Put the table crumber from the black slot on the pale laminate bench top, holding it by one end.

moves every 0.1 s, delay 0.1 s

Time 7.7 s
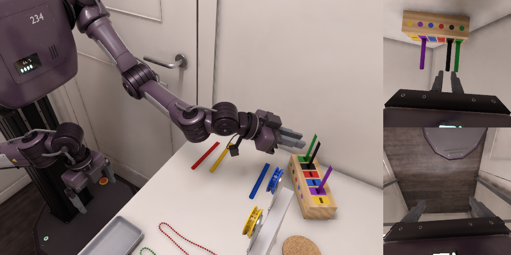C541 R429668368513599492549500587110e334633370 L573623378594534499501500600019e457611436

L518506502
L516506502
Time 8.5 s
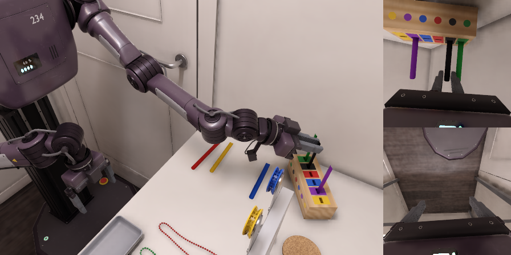C541 R429668368513599492549500587110e334633369 L583627379594534500500500600019e462602432

L499499501500499500482
hold
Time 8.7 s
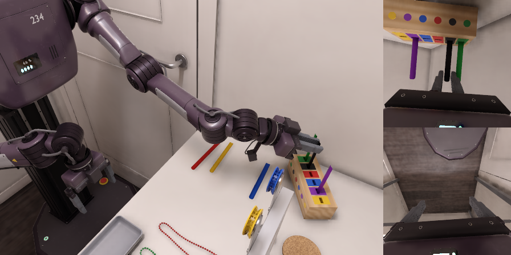C541 R429668368513599492549500587110e334633369 L583627379594534501499500600019e462601431

hold
hold
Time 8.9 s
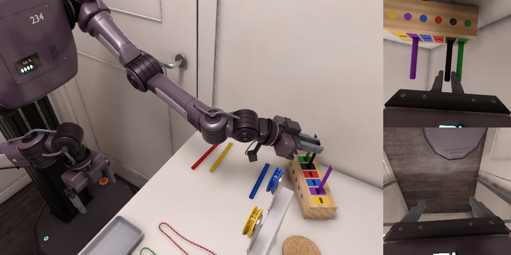C541 R429668368513599492549500587110e334633370 L583627379594534501499500600013e462601431

hold
hold
L498498502
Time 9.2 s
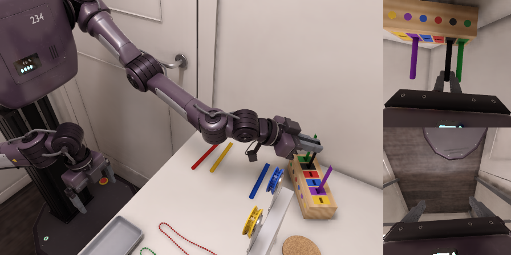C541 R429668368513599492549500587110e334633370 L583627379594534501499500600013e462601431

L498494502
L499488501
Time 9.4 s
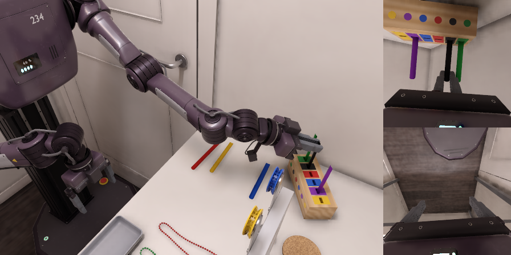C541 R429668368513599492549500587110e334633370 L583626379594534501499500600013e462602431

L499481501
L499474501
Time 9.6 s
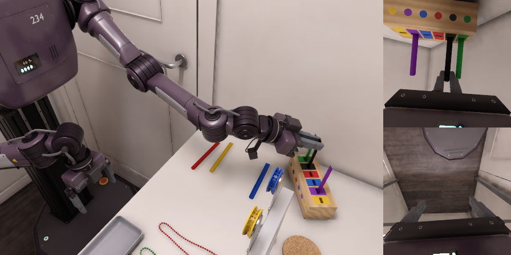C541 R429668368513599492549500587110e334633370 L583623379594534501499500600013e463601432

L499472501
L499472501
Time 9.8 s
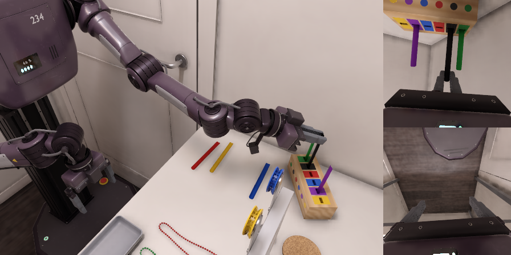C541 R429668368513599492549500587110e334633370 L583617379594534501499500600013e463601432

L499478501
L499484501
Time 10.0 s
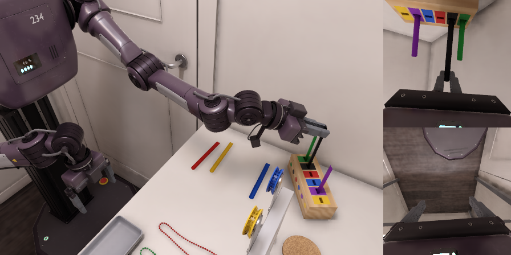C541 R429668368513599492549500587110e334633370 L583612379594534501499500600013e464600432

L499491501
hold
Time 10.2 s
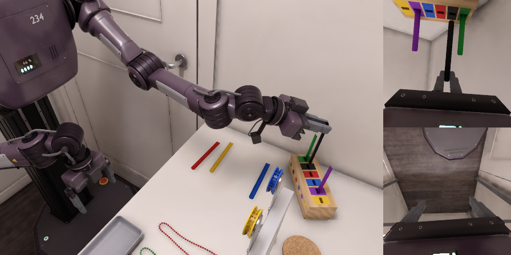C541 R429668368513599492549500587110e334633370 L583610379594534501499500600013e464600432

hold
L488500501498499504500
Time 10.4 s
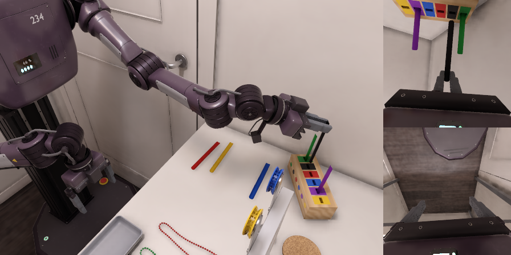C541 R429668368513599492549500587110e334633370 L583610379594534501499500600013e464600432

L476502501497497508500
L470505500495495511500
